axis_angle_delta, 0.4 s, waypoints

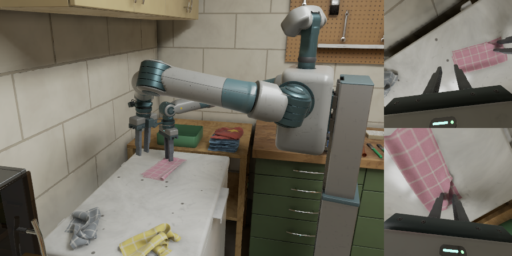R 687 -106 16, -3 2 -100, 82 -58 -3, 27. L 689 138 142, 7 1 -100, -17 -98 -2, 39. Base. Camera -35 1243 665, 38 -87 -30, -91 -40 1

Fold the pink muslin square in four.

right position: 0.0 0.0 -0.3
left position: 0.0 0.0 0.0
base: 0.0 0.0 0.0
